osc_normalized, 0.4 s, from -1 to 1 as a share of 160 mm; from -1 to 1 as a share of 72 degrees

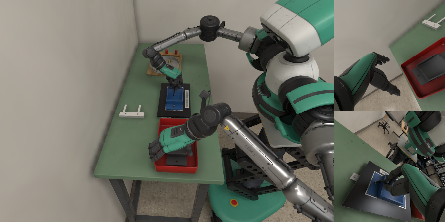R 473 -186 69, -9 6 -99, -99 10 9, 0, tips 15 39 124, 24 53 126, 6 54 125, -10 43 56, -22 42 51. L 464 279 168, 0 0 -100, -100 1 0, 96, tips 15 10 124, 21 -102 125, 4 -104 125, -12 -104 121, -28 -102 104. Base. Camera 448 622 695, 6 -70 -71, -100 -7 -2

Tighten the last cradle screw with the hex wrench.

[0.047, -0.009, 0.002, -0.001, 0.007, -0.224, 1.00, 0.000, 0.000, 0.000, 0.000, 0.000, 0.000, 0.000, 0.000, 0.000, 0.000, 0.000, 0.000, 0.000, 0.000, 0.000, 0.000, 0.000, 0.000, 0.000, 0.000, 0.000, -1.00, 0.000, 0.000, 0.000, 0.000, 0.000, 0.000, 0.000, 0.000, 0.000, 0.000, 0.000, 0.000, 0.000, 0.000, 0.000, 0.000, 0.000, 0.000]
